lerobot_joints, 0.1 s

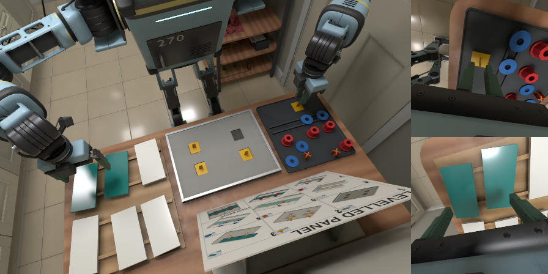R joints 119 71 -91 107 91 -90 37, 464 -402 107, 1 0 -100, 2 100 0, 110. L joints 113 70 -95 125 85 -84 -37, 404 318 55, 1 -1 -100, 100 -3 1, 20. Torso joints 419. Base. Camera 811 -108 701, -50 9 -86, 30 95 -7
{"right_j1.pos": 118.6, "right_j2.pos": 71.4, "right_j3.pos": -91.4, "right_j4.pos": 107.3, "right_j5.pos": 91.0, "right_j6.pos": -90.4, "right_j7.pos": 36.8, "right_grip.pos": 100, "left_j1.pos": 113.1, "left_j2.pos": 69.7, "left_j3.pos": -94.8, "left_j4.pos": 124.6, "left_j5.pos": 85.4, "left_j6.pos": -84.0, "left_j7.pos": -36.7, "left_grip.pos": 19, "t1.pos": 418.6, "forward.pos": 0.0, "left.pos": 0.0, "turn_left.pos": 0.0}

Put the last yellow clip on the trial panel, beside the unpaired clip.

{"right_j1.pos": 118.5, "right_j2.pos": 71.4, "right_j3.pos": -91.4, "right_j4.pos": 107.3, "right_j5.pos": 91.0, "right_j6.pos": -90.4, "right_j7.pos": 36.8, "right_grip.pos": 100, "left_j1.pos": 111.3, "left_j2.pos": 69.3, "left_j3.pos": -95.5, "left_j4.pos": 123.9, "left_j5.pos": 83.4, "left_j6.pos": -82.6, "left_j7.pos": -36.7, "left_grip.pos": 19, "t1.pos": 418.6, "forward.pos": -0.1, "left.pos": -0.1, "turn_left.pos": 0.0}
